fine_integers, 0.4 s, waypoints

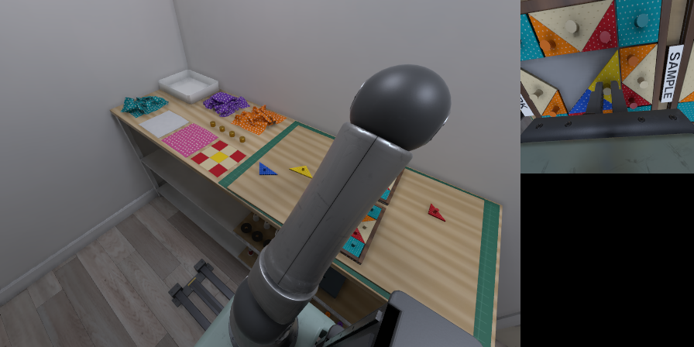R 29 -446 865, 0 0 -100, -3 -100 0, 12. Base. Camera -18 87 1486, 43 -54 -72, -79 -62 0
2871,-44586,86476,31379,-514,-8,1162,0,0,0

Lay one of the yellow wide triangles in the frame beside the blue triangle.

2642,-44726,85675,31384,-522,-10,0,-48,7,0
